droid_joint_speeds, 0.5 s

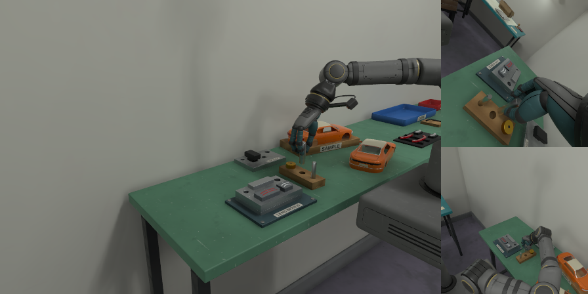R joints 69 81 94 121 -56 59 -41, 394 105 90, 0 1 -100, 6 100 1, 9, tips 13 29 104, 20 51 105, 5 50 105. Torso joints 513. Base. Camera -155 762 413, 77 -54 -35, -58 -81 -2

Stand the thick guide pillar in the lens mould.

[-0.56, 0.00, 0.06, -0.26, 0.10, 0.10, -0.05, 1.00, 0.000, 0.000, 0.000, 0.000, 0.000, 0.000, 0.000, 0.000, 0.000, 0.001, 0.000, 0.000, 0.000]
